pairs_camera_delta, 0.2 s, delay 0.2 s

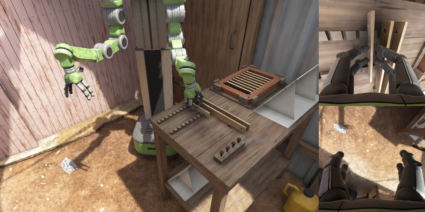R -459 -63 1129, 7 80 59, 95 12 -28, 126, tips 18 -74 147, 18 74 147, -18 74 147, -18 -74 147. L 210 -10 1146, 29 67 69, 75 -60 28, 13, tips 18 14 146, 18 -15 146, -18 -15 146, -18 14 147. Base. Camera 722, -7 -80 -59

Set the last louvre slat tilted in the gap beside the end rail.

R: position x=+0 y=+0 z=+0 | L: position x=+0 y=+2 z=+2 rotation rx=-0.1 ry=+0.0 rz=+0.0 grip=-12 thumb thumb_x=+0 thumb_y=-7 thumb_z=+0 index index_x=+0 index_y=+5 index_z=+0 middle middle_x=+0 middle_y=+5 middle_z=+0 ring ring_x=+0 ring_y=-8 ring_z=+0 | base forward=+0 left=+0 turn_left=+0.0
